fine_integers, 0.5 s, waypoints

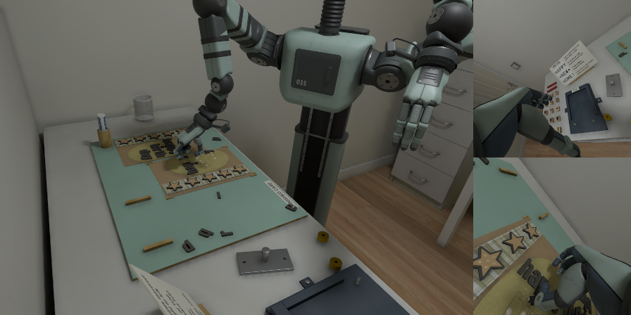R 420 -278 52, 0 0 -100, 85 -53 1, 22, tips 13 15 90, 13 63 92, 5 37 62, -8 34 55. L 504 295 347, 0 0 -100, -100 0 0, 81, tips 13 10 103, 18 -89 104, 3 -89 105, -11 -90 102. Base. Camera 1115 298 584, -75 -43 -50, -52 85 5
42003,-27773,5206,27403,15260,35,2206,1327,1547,9019,1336,6344,9199,543,3682,6185,-823,3392,5512,50403,29549,34666,22198,-22199,-11,8060,1261,1028,10332,1774,-8898,10427,337,-8947,10526,-1056,-9014,10208,0,0,0

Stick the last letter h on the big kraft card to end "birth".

42033,-27747,6761,27361,15244,-72,2202,1321,1557,9012,1325,6349,9192,545,3660,6132,-823,3416,5506,50442,29568,34644,22206,-22205,-29,8060,1260,1028,10332,1774,-8898,10427,337,-8947,10526,-1056,-9014,10208,-17,-5,1
